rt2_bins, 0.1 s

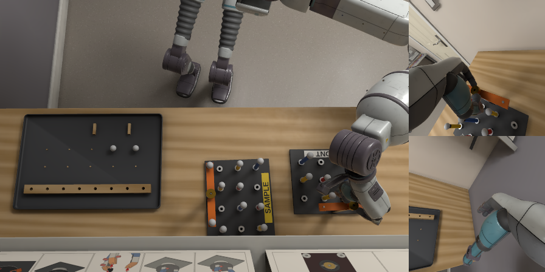R 736 -475 315, 0 0 -100, 98 -20 0, 119, tips 21 -14 152, 30 130 154, 6 130 155. L 653 588 151, -1 -2 -100, -41 -91 2, 10, tips 24 -37 133, 26 -80 136, 9 -54 93. Camera 854 236 1154, -26 -7 -96, -29 96 0

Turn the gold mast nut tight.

0 128 128 128 128 128 128 0 128 128 128 128 128 128 128 128 128 129 127 128 128 128 88 235 128 126 128 128 128 128 128 128 128
